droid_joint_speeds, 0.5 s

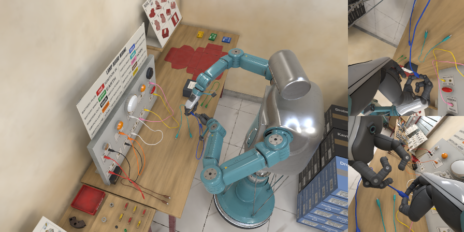R joints 86 31 -88 98 76 -52 10, 496 -27 182, -1 0 -100, 51 86 -1, 0, tips 18 36 105, 19 56 107, 7 45 63. L joints 73 43 -92 130 17 -37 -72, 450 0 231, 87 -49 -1, 35 62 71, 13, tips 18 -27 107, 18 -67 108, 6 -43 74. Torso joints 354. Base. Camera 283 930 1329, 20 -61 -77, -95 -32 0

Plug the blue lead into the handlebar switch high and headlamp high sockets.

[0.00, 0.00, 0.01, -0.01, 0.01, 0.01, -0.02, 1.00, 0.000, 0.000, 0.000, 0.000, 0.000, 0.000, 0.000, 0.000, 0.000, 0.00, 0.00, 0.00, 0.00, 0.00, -0.01, 0.00, 0.86, 0.000, 0.000, 0.000, 0.000, 0.000, 0.000, 0.000, 0.000, 0.000, 0.000, 0.000, 0.000, 0.000]
